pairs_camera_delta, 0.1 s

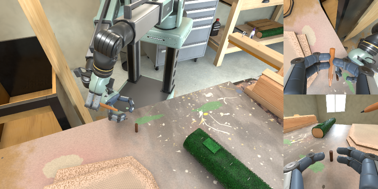R -53 84 749, 75 61 -27, -64 53 -56, 27, tips 0 -22 130, 12 21 131, -12 21 131. L -165 34 648, -31 69 65, 17 -63 75, 4, tips 0 13 129, 12 -8 130, -12 -8 130. Camera 657, 0 -72 -69

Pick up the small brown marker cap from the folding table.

R: position x=+0 y=+0 z=-1 rotation rx=-0.2 ry=+0.2 rz=-0.3 grip=+1 thumb thumb_x=+0 thumb_y=+0 thumb_z=+0 index index_x=+0 index_y=+0 index_z=+0 middle middle_x=+0 middle_y=+0 middle_z=+0 | L: position x=+0 y=-1 z=-1 rotation rx=+0.1 ry=-0.2 rz=+0.0 grip=-4 thumb thumb_x=+0 thumb_y=-15 thumb_z=-11 index index_x=+0 index_y=+13 index_z=-8 middle middle_x=+0 middle_y=+13 middle_z=-8
